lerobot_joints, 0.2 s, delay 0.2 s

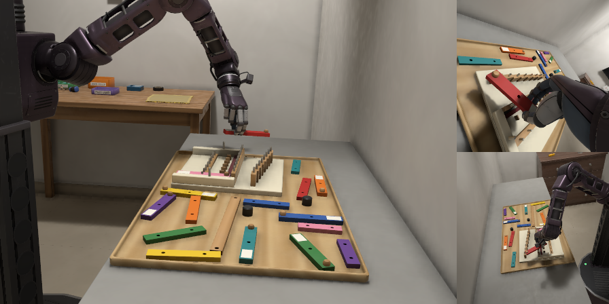R joints -17 134 -31 102 -71 71 -40, 262 -536 105, -4 4 -100, -77 -64 1, 19, tips 13 23 104, 20 56 105, 6 54 105, -8 34 48, -18 34 44. Torso joints 543. Base. Camera -951 -922 401, 91 31 -27, 33 -94 4
{"j1.pos": -17.4, "j2.pos": 133.5, "j3.pos": -30.6, "j4.pos": 101.7, "j5.pos": -71.2, "j6.pos": 71.0, "j7.pos": -40.4, "grip.pos": 24, "thumb_x.pos": 12.9, "thumb_y.pos": 23.3, "thumb_z.pos": 103.9, "index_x.pos": 19.8, "index_y.pos": 55.7, "index_z.pos": 104.9, "middle_x.pos": 5.7, "middle_y.pos": 54.4, "middle_z.pos": 104.8, "ring_x.pos": -7.9, "ring_y.pos": 34.4, "ring_z.pos": 48.0, "little_x.pos": -17.9, "little_y.pos": 33.9, "little_z.pos": 43.7, "t1.pos": 542.7, "forward.pos": 0.0, "left.pos": 0.0, "turn_left.pos": 0.0}

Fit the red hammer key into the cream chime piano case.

{"j1.pos": -21.0, "j2.pos": 138.3, "j3.pos": -28.1, "j4.pos": 106.8, "j5.pos": -49.7, "j6.pos": 74.4, "j7.pos": -21.4, "grip.pos": 5, "thumb_x.pos": 14.0, "thumb_y.pos": 32.3, "thumb_z.pos": 101.4, "index_x.pos": 19.1, "index_y.pos": 52.5, "index_z.pos": 104.0, "middle_x.pos": 5.3, "middle_y.pos": 50.0, "middle_z.pos": 103.3, "ring_x.pos": -8.4, "ring_y.pos": 34.9, "ring_z.pos": 47.4, "little_x.pos": -17.9, "little_y.pos": 34.8, "little_z.pos": 42.8, "t1.pos": 542.9, "forward.pos": 0.1, "left.pos": 0.1, "turn_left.pos": 0.0}
